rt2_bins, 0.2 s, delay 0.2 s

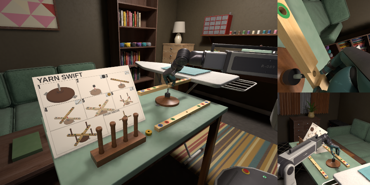R 642 210 120, 3 -43 -90, 100 7 0, 24, tips 17 29 121, 21 69 124, 3 68 124, -13 61 120, -27 61 108. Base. Camera 68 926 400, 73 -58 -36, -62 -79 0

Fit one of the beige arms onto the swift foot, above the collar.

0 128 128 123 128 127 129 230 128 128 128 128 128 128 128 128 128 128 128 128 128 128 128 128 128 128
